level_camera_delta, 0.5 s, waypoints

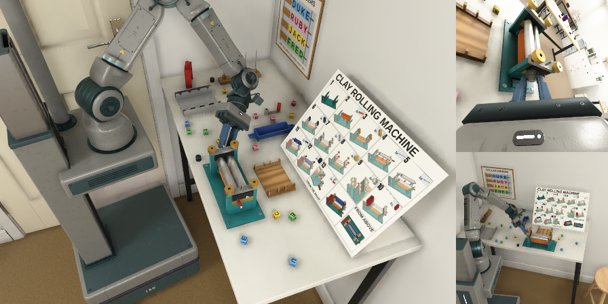R -8 722 729, -27 47 -84, -64 -74 -21, 22. Camera 796, 0 72 70, 100 0 0

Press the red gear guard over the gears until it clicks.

R506489520500500500500
